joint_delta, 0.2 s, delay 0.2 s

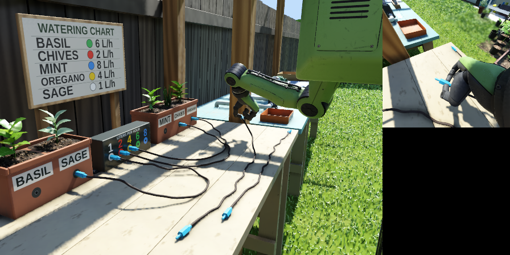R joints 13 33 96 -112 138, 462 -465 75, 43 -14 -89, -70 -68 -23, 1, tips 19 36 105, 18 59 107, 7 45 63, -10 43 56. Torso joints 778. Base. Camera -26 654 370, 53 -81 -26, -84 -55 0

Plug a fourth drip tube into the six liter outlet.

R499424597498384499t502521485i505478484m500500500r500500500 B500500500
